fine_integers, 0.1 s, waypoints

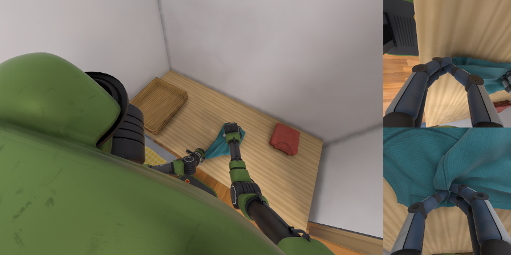R 557 36 26, 0 7 -100, -100 1 0, 0, tips 0 -7 146, 12 10 146, -12 7 148. L 300 96 50, 21 -11 -97, 98 8 20, 0, tips 0 2 145, 12 0 146, -12 -5 147. Base. Camera 85 36 924, 38 25 -89, 55 -84 0
55652,3616,2637,-21813,21933,727,0,0,-731,14580,1151,988,14638,-1152,663,14761,29991,9636,5023,19878,21268,898,0,0,190,14454,1151,-11,14561,-1152,-514,14726,0,0,0

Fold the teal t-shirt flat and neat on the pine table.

55337,3466,4096,-21783,21903,845,0,0,1720,13138,1151,-913,13780,-1151,-1431,13652,29960,9599,5039,19879,21403,800,0,0,-1998,13095,1151,1558,13653,-1152,1447,13711,8,3,0
